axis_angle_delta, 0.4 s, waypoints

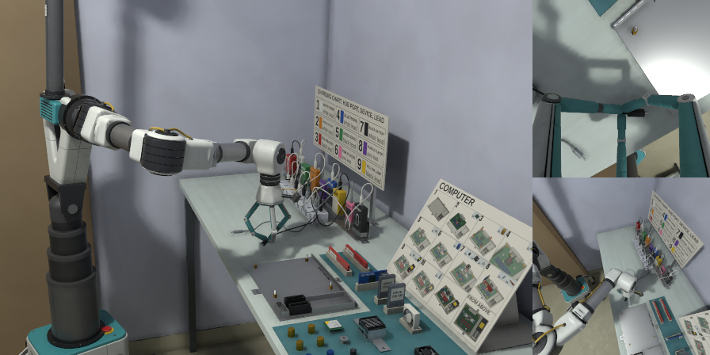R 418 -553 18, 0 0 -100, -100 -7 0, 2, tips 0 -3 167, 7 4 167, -9 6 167. Base. Camera -624 -1906 796, 58 76 -31, 80 -60 1

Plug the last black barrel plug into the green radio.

position: 1.8 4.2 4.1; rotation: -0.03 -0.05 1.00 0.6; gripper: 0.0; thumb: 0.0 0.3 -0.1; index: -0.2 -0.1 -0.2; middle: 0.4 -0.3 -0.2
base: 0.0 0.0 0.0
